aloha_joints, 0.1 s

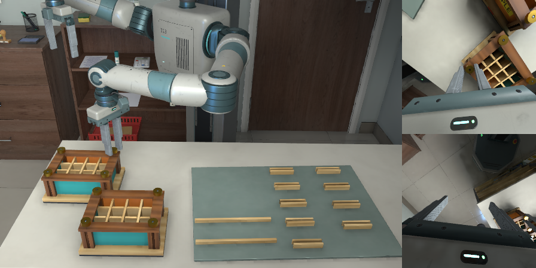R joints 120 54 -89 121 -62 102 -110, 453 -271 310, 0 0 -100, 0 100 0, 128. L joints 92 34 -89 106 -88 92 166, 583 142 109, 0 0 -100, 100 7 0, 32. Torso joints 591. Base. Camera 1204 1005 801, -66 -53 -52, -63 77 1
[1.603, 0.592, -1.552, 1.846, -1.536, 1.600, 2.891, 0.25, 2.089, 0.945, -1.549, 2.113, -1.076, 1.783, -1.916, 1.00, 0.591, 0.000, 0.000, 0.000]

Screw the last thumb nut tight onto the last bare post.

[1.604, 0.591, -1.552, 1.846, -1.536, 1.601, 2.888, 0.00, 2.089, 0.945, -1.549, 2.114, -1.076, 1.783, -1.916, 1.00, 0.591, 0.000, 0.000, 0.000]
